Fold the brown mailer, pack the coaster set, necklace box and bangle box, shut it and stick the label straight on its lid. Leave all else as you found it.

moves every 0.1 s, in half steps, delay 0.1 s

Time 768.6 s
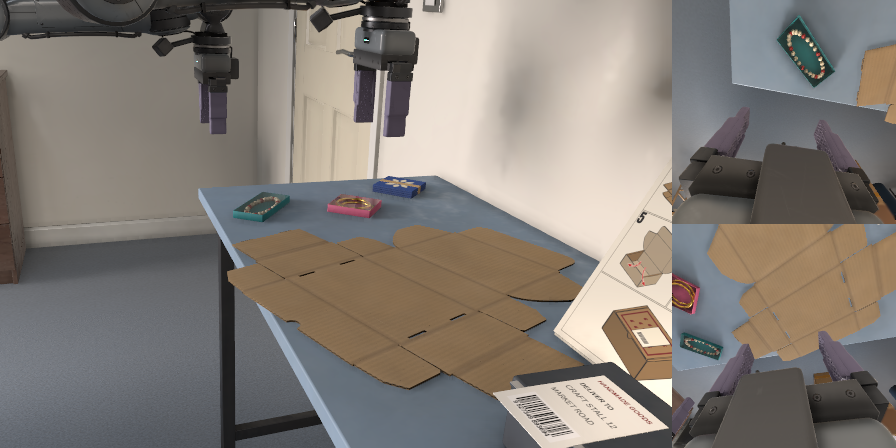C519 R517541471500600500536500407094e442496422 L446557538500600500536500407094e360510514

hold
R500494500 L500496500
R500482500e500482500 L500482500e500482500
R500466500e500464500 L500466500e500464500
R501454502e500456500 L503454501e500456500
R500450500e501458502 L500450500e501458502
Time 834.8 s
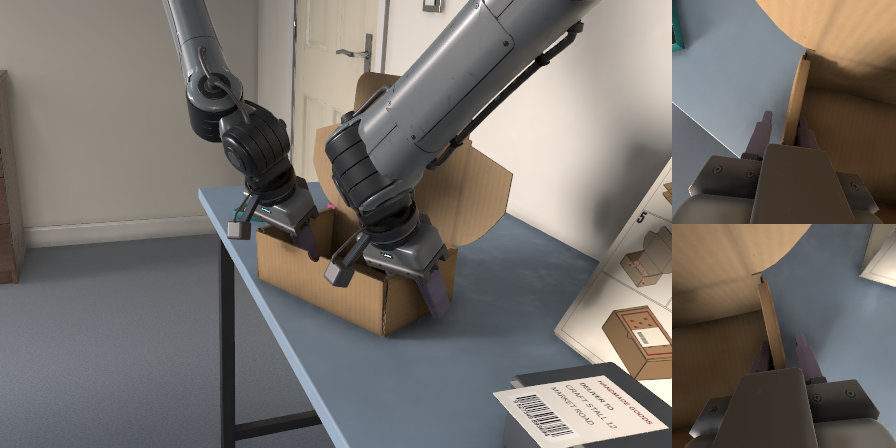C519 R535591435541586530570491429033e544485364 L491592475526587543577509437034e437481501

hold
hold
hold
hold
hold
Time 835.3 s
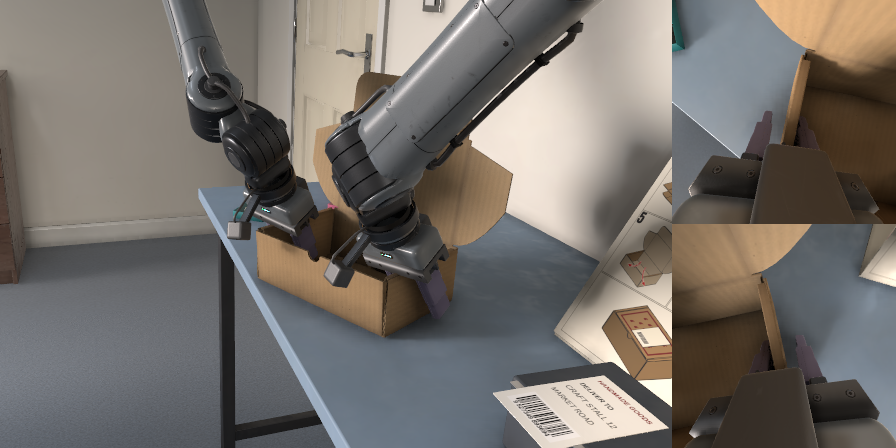C519 R535592435541586530570491429033e544485364 L491592475526587543577509437034e437481500

hold
R496478500494502507500 L499476496496498506500
R491438499484500519500 L496436491482498514500e454476548
R497414499483500522500 L499414492476500516500
R495412498483500522500 L502412495475500514500
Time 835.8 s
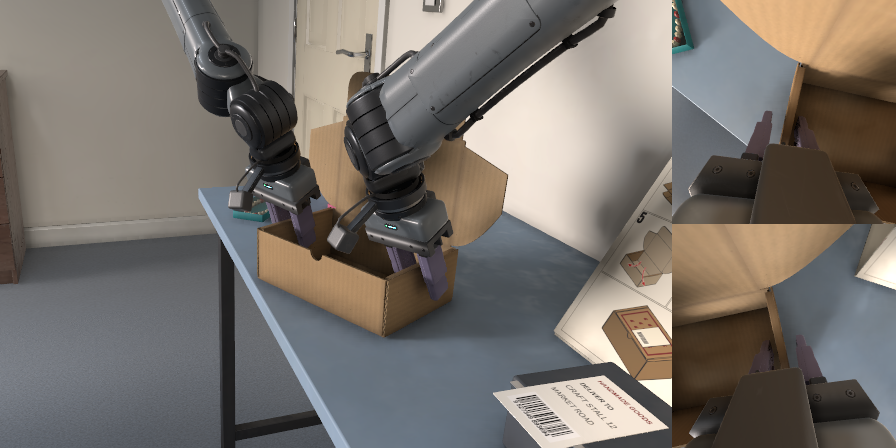C519 R534582435532592523571493430033e549483359 L490582474519592534576508436034e431479506

R483430479487500516500e513478456 L485430482482500509500e439484509
R470452462e520480475 L468450467e477484518
R459472451 L460470453
R453488445 L452486444
R466496462 L463496461
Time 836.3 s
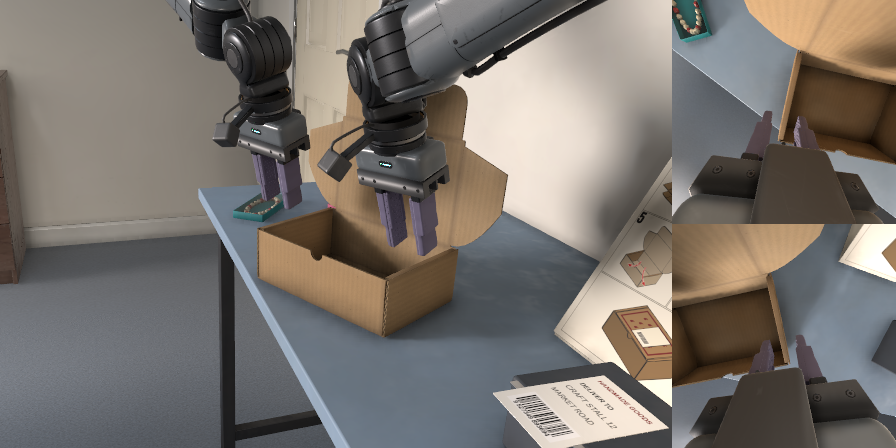C519 R526567426523596516572495431033e554477348 L483568466514596524576505435034e419474511

R488500485
hold
hold
hold
hold
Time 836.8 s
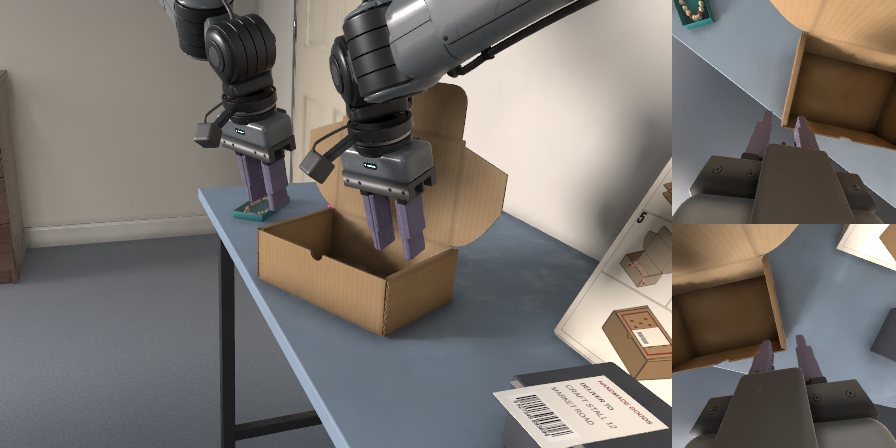C519 R523567423523596516572494431033e556476349 L480567462514596524576505435034e421474512

R500502500
R500504500
hold
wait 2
B499503495
B499509485
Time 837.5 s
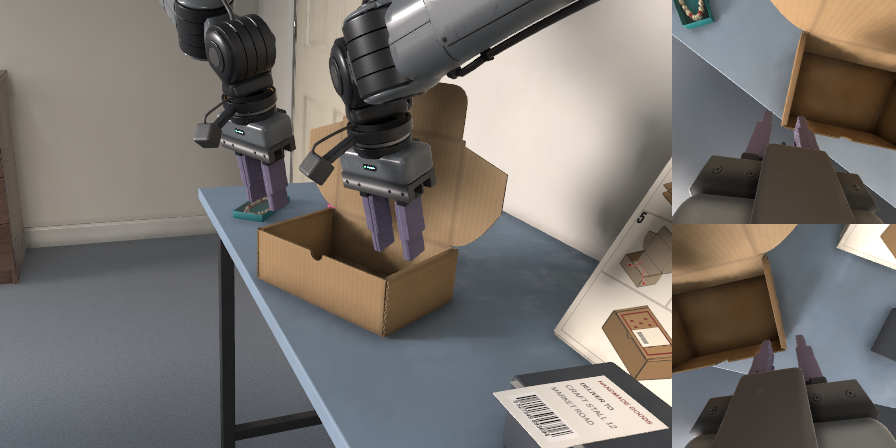C519 R523568423523596516572494431033e556476349 L480567462514596524576505435034e421474512

B498517472
B498524460
B497530449
B497535441
B497540434
